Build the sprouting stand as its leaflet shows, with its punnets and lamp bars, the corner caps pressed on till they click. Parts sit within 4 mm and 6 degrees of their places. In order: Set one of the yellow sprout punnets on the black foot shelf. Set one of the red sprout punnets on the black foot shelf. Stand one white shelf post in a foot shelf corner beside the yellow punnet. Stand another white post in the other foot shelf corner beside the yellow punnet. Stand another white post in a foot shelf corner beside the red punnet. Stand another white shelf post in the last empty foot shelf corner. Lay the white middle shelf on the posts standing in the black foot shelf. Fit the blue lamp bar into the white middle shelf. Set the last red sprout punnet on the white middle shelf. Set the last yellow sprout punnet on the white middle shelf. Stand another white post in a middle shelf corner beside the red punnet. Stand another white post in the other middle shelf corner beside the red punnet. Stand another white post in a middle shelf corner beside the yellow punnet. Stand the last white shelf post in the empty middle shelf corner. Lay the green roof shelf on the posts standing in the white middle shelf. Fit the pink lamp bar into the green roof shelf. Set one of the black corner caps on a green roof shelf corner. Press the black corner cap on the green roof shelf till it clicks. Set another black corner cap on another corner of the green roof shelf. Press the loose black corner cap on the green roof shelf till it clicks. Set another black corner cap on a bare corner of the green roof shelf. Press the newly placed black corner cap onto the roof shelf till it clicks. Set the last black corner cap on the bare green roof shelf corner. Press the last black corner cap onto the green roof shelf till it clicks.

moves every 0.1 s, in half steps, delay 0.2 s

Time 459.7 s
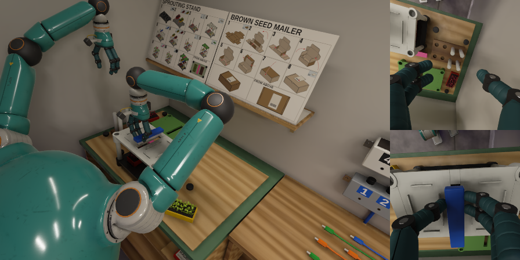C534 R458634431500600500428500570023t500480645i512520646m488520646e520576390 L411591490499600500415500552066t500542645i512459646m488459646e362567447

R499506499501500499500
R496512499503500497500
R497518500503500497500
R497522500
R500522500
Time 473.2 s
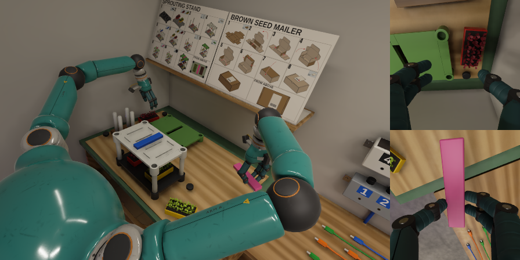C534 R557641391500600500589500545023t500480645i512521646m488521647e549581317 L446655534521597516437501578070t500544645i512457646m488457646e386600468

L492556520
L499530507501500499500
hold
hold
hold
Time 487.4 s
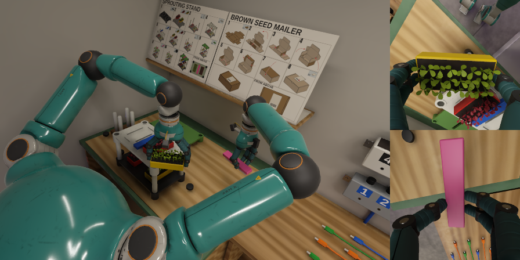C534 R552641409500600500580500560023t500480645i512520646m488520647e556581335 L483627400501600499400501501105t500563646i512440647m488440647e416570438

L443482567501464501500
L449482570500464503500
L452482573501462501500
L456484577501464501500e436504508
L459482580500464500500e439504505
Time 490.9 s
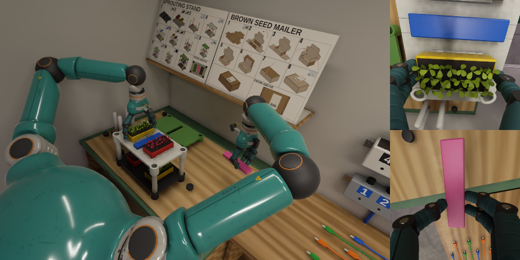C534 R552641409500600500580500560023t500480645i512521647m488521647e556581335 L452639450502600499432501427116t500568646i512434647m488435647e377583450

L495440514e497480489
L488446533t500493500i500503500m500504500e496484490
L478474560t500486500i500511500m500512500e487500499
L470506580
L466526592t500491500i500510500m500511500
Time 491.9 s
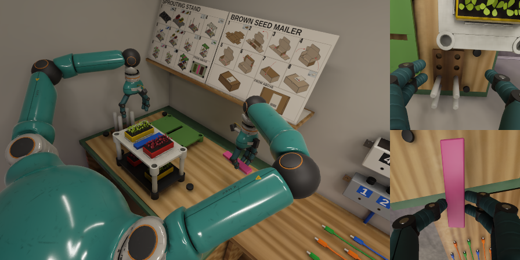C534 R552641409500600500580500560023t500480645i512521647m488521647e556581335 L439636483501600499432500426085t500554646i512451647m488452647e373587451

L466534595t500492500i500511500m500512500e517518511
L469532590t500492500i500512500m500512500
L477526567t500492500i500512500m500512500
L485522544t500492500i500512500m500511500
L493512521t500489500i500506500m500506500
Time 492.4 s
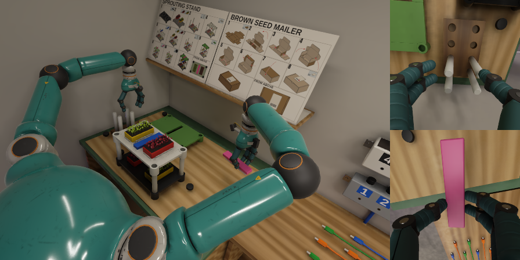C534 R552641409500600500580500560023t500480645i512521647m488521647e556581335 L430644506501600499433500426058t500543646i512467647m488468647e377593454

Lt500488499i500506499m500505499
Lt500488500m500502500
Lt500498499i500505499m500503499
Lt500497499i500506499m500505499
L500502500t500499500i500501500m500501500
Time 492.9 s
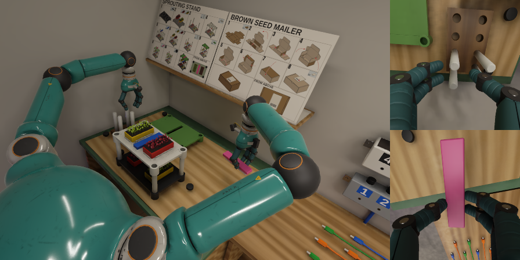C534 R552641409500600500580500560023t500480645i512521647m488521647e556581335 L429646509501600500433501426035t500528646i512476646m488476647e378594455

L497516500t500492499i500503499m500503499
L496530501t500498501i500498501m500498501
L496540501499498499500t500497500i500501500m500501500
L497542500t500498501i500503501m500503501
L500538500t500495500i500505500m500504500
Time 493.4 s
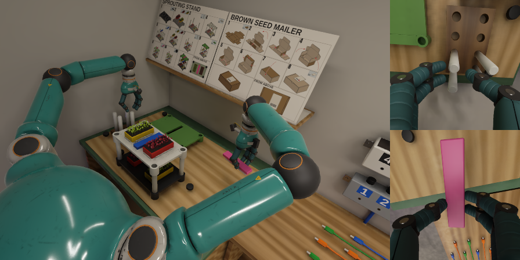C534 R552641409500600500580500560023t500480645i512521647m488521647e556581335 L428651509501600500433501426030t500525645i512478646m488478646e377596455

L501532499m500504500
L501518499t500495500i500505500m500505500
L500506500t500495500i500505500m500505500
Lt500495500i500505500m500505500
Lt500495500i500505500m500505500
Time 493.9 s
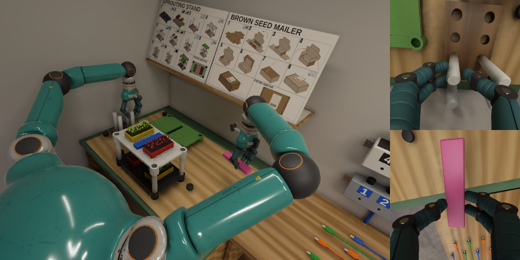C534 R552641409500600500580500560023t500480645i512521647m488521647e556581335 L428658509501600500433501426017t500519645i512484647m488484647e376598456

Lt500495500i500505500m500505500
Lt500499500i500501500m500501500
Lt500493497i500505498m500505498
L500496500t500487493i500509495m500510495
L500476500t500482492i500513494m500513494
L500450500e504478493
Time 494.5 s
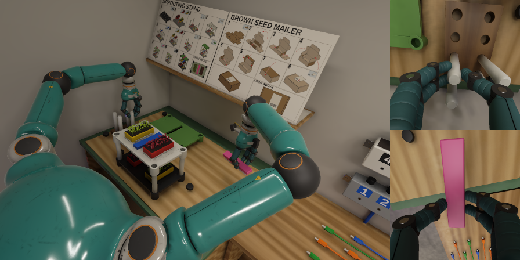C534 R552641409500600500580500560023t500480645i512521647m488521647e556581335 L428658509501600500433501426010t500515645i512488646m488487647e376598456

L504422496m500513495e511468491
L511404491e520464491
L527406481e528464491
L545416468e535462490
L562438454e537470491
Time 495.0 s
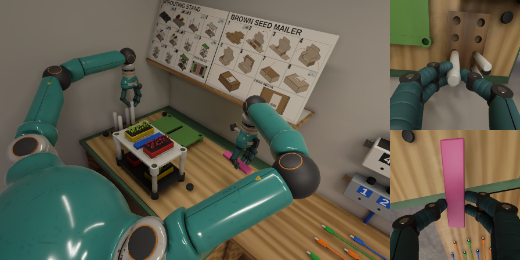C534 R552641409500600500580500560023t500480645i512521647m488521647e556581335 L431637507502600500433501426009t500514645i512488646m488487646e380590454

L574456444501500501500
L577472438
L578474434
Ri500488496m500488496 L575474431
L574474427e542476485
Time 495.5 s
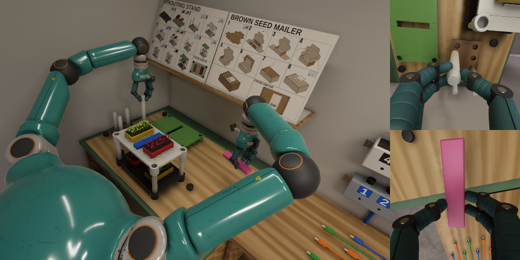C534 R552641409500600499580500560023t500480645i512521647m488521647e556581335 L451625492501600500433501426009t500514645i512488646m488487646e390584452

L570476425e542472482
L568476424
L567474423
L563476421
L561474417
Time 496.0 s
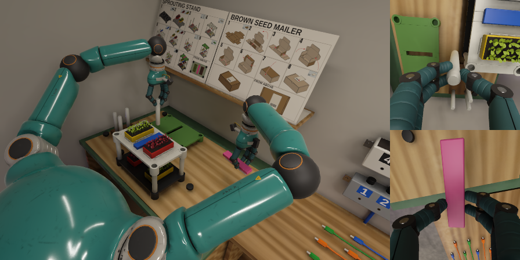C534 R552641409500600500580500560023t500480645i512521647m488521647e556581335 L470619472501600500433501426009t500514645i512488646m488487646e402578448

L558474417e546476472
L554476416e548474468
L554476413e546478467
L552476412e549478464
L550476414
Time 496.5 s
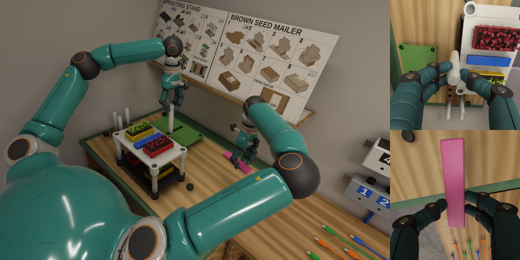C534 R552641409500600499580500560023t500480645i512521647m488521647e556581335 L486612450501600500433501426009t500514645i512488646m488487646e415572440

L544482420
L534494433m500514494
L521514456
L511528477
L504522493
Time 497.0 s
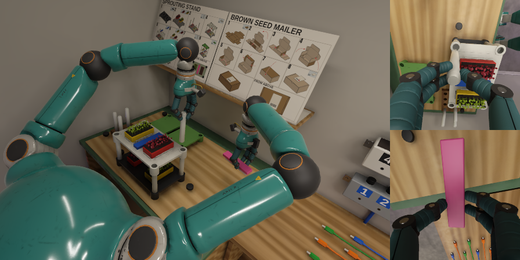C534 R552641409500600500580500560023t500480645i512521647m488521647e556581335 L497609431501600500433501426009t500514645i512488646m488487646e425569433

hold
hold
hold
L499506501
L499512501503500500500
L500518503
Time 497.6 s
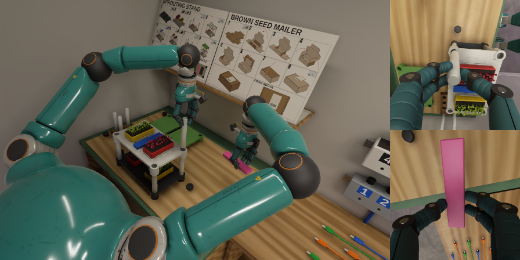C534 R552641409500600500580500560023t500480645i512521647m488521647e556581335 L498612430501600500433501426009t500514645i512488646m488487646e425570434

L500522500
L500524500
L500524500e496502504
L500524500
L499522499
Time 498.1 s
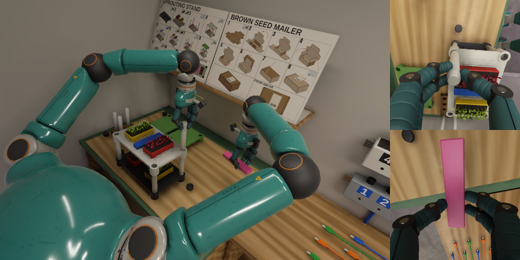C534 R552641409500600500580500560023t500480645i512521647m488521647e556581335 L498617430501600501433502426009t500514645i512488646m488487646e424572435

L500514500
hold
L500502500
hold
Lt500488495i500509497m500511496
Lt500496499i500503499m500504499
L500500500t500501500i500499500m500499500
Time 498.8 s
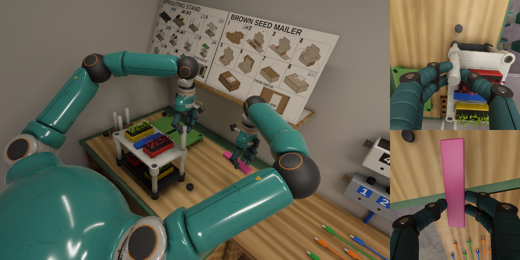C534 R552641409500600500580500560023t500480645i512521647m488521647e556581335 L498621430501600501433502426012t500516645i512487646m488486647e424572436

Lt500502500i500498500m500498500
L500500500t500503500i500497500m500497500
L500498500t500504500i500496500m500496500
L500494500t500509500i500489500m500490500
L500474500t500507500m500492500
L500454500i500493500
L496444504
L486450512
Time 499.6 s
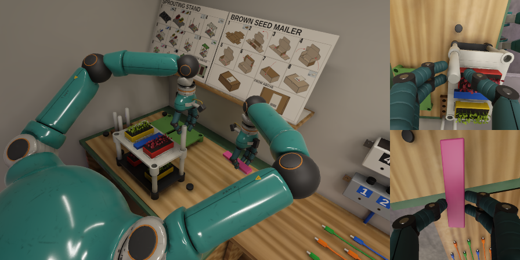C534 R552641409500600500580500560023t500480645i512521647m488521647e556581335 L498617430501600501433501426029t500524645i512478646m488477647e424571435

L466476529e468488508
L447508546
L430528560
L422536566
L420536568e416520541
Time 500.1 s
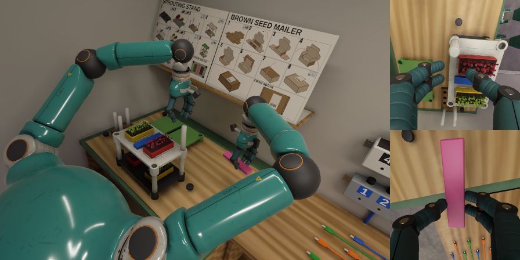C534 R552641409500600500580500560023t500480645i512521647m488521647e556581335 L489611437501600501433502426031t500525645i512476646m488476647e414570439

L420536568e418520532
L419538566e420524528
L420540568e423526522
L420536568
L422536566499498501500
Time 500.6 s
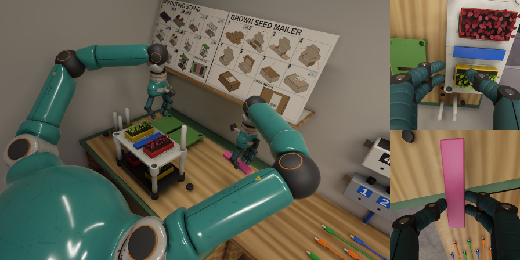C534 R552641409500600500580500560023t500480645i512521647m488521647e556581335 L467621455502600501433502426031t500525645i512476646m488476647e391576448

L420536568
L420538568
L420538568e438526501
L420536568e442522497
L420536568e448524497
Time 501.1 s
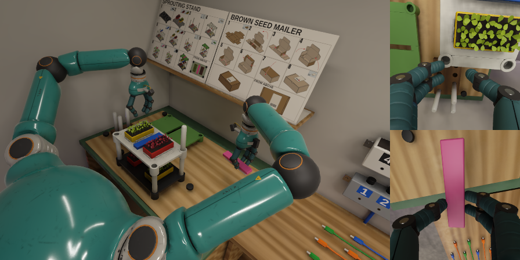C534 R552641409500600500580500560023t500480645i512521647m488521647e556581335 L445632473501600500434501425031t500525645i512476646m488476647e373585450

L422538566e453524496
L423538568500500500500
Ri500487495 L427534563
L446530547
L464524532
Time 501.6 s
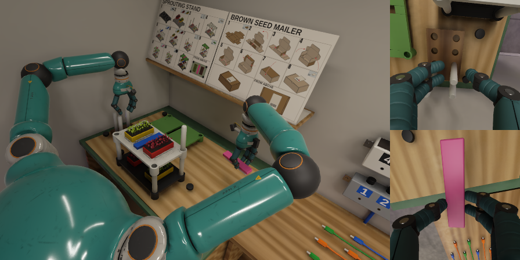C534 R552641409500600500580500560023t500480645i512521647m488521647e556581335 L423642491501600500434501425031t500525645i512476646m488476647e361591449

L483512514
L494504503
hold
hold
L503516500499498499500
